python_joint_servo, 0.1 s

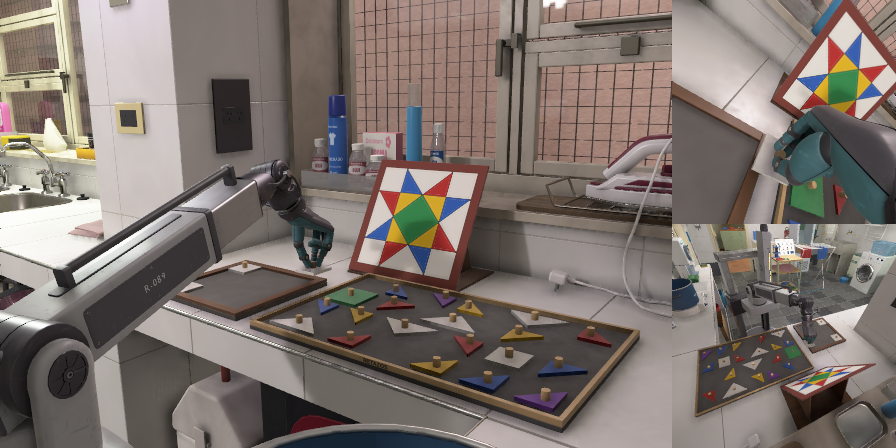R joints 0 103 132 -14 -69 23, 753 -27 938, 0 0 -100, 92 -38 0, 7, tips 15 38 122, 24 60 122, 6 59 123, -8 30 70, -17 31 62. Torso joints 496. Base. Camera -388 -659 1307, 87 44 -21, 44 -90 -3
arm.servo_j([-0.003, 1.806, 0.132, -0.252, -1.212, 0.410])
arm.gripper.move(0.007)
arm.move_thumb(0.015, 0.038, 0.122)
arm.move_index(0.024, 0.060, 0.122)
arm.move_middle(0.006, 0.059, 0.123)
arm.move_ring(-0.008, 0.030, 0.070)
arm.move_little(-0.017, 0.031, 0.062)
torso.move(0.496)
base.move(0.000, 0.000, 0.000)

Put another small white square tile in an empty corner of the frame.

arm.servo_j([-0.058, 1.792, 0.140, -0.279, -1.211, 0.468])
arm.gripper.move(0.000)
arm.move_thumb(0.014, 0.042, 0.121)
arm.move_middle(0.006, 0.055, 0.121)
arm.move_ring(-0.008, 0.030, 0.068)
arm.move_little(-0.016, 0.031, 0.063)
